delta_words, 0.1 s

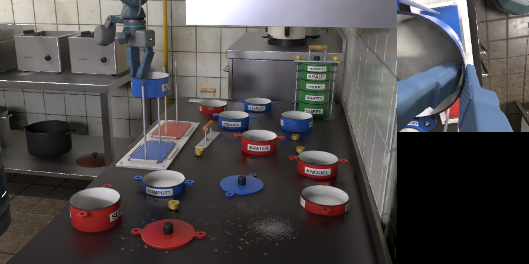R -181 284 1337, 0 100 0, -80 0 60, 4. Base. Camera 505, 0 32 95, 100 0 0

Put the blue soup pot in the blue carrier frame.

R down 6 tipaway 0 close 4 B500500500
